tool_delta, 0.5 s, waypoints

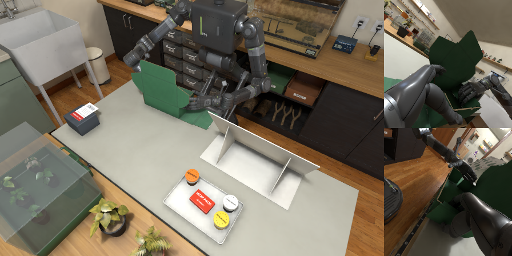R -201 831 1027, 11 99 -6, 85 -13 -52, 35, tips 15 25 124, 21 75 125, 4 75 124, -12 75 122, -28 73 109. L -19 773 929, -86 7 50, 50 26 83, 96, tips 15 20 119, 21 -114 120, 4 -114 121, -12 -115 117, -28 -112 97. Base. Camera 1660, 1 75 67, 100 -1 0

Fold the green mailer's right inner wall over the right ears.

R500500501500500500487t500503500i500498500m500499500r500496500l500500500 L493496500500501497500t500500500i500500500m500500500r489508503l500500500 B500500500
